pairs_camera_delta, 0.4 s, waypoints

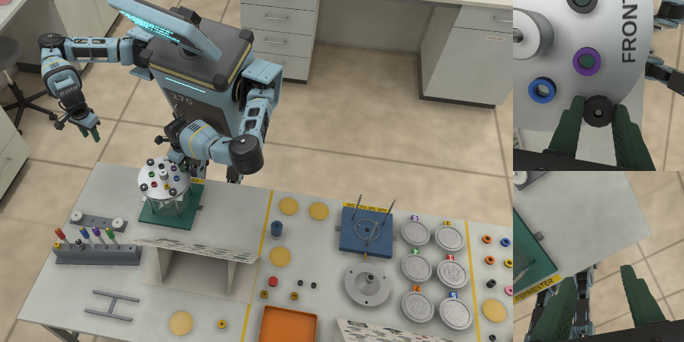R -619 -131 1615, 1 58 81, -89 -36 27, 44. L -272 -18 1651, 0 60 80, 45 -72 53, 28. Base. Camera 1539, 0 -59 -81

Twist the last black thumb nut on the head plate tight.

R: position x=+0 y=+0 z=+0 | L: position x=+0 y=-2 z=-3 rotation rx=+0.0 ry=+0.5 rz=+0.6 grip=+14 | base forward=+0 left=+0 turn_left=+0.0
